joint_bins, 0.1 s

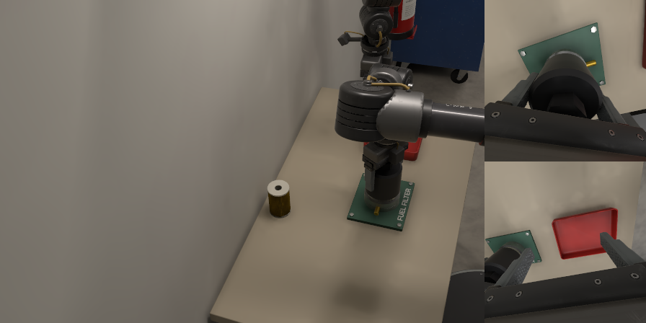R joints 121 27 -125 132 -58 8 -158, 405 -209 197, 0 0 -100, -23 -97 0, 110. L joints 96 -1 -111 115 -68 -3 159, 380 19 95, 0 0 -100, -71 -70 0, 86. Torso joints 810. Camera 493 1133 1187, 16 -72 -68, -99 -12 -10

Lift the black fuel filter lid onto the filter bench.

128 128 128 129 128 128 128 209 133 129 133 131 126 133 131 178 128
